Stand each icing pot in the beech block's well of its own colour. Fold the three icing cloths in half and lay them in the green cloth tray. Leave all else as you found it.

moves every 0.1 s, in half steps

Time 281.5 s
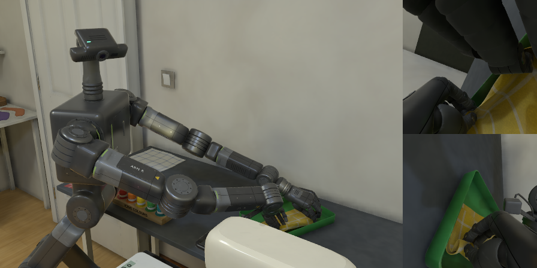C520 R566701547549587504475510596000t516551620i524558627m504555627r486551623l472549609e481639496 L602701566556582509439534572000t516453622i523445627m503445625r488452622l472450609e494644612

Rt501503498i496490495m500497496r501505499l499505500 Lt501493496i497508496m501500499r499492501l499494501
Rt500485503i498502498m500507498r500511499l499514500 Lt500511501i498496498m501493500r500486500l499487501
Rt500478505i500506499m500510499r501509499l500516501 Lt501517503i500489500m500491501r500488500l500485500
Rt501475506i499505499m501509499r501509499l501511500 Lt501519504i499491499m500492501r501492499l501490500
Rt500487503m500504500l501506499 L496496499t500512502m500496500r500495500l501494499
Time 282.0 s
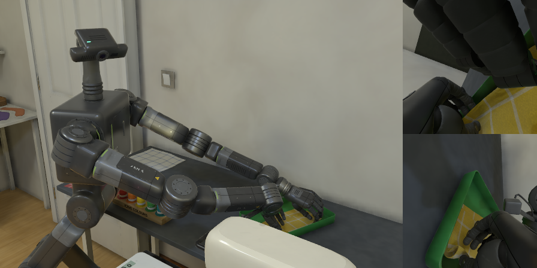C520 R566701547549587504475510596020t515529624i521564625m504565626r488563622l472565610e481639496 L603701566556582509439534572020t515470624i521435626m504436626r488438621l472435610e494644612

Rt500497501i500501500 Lt500504500i500499499m500499500
Li500501500
Lt500499500
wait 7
R497494499
R497490499 L494490502
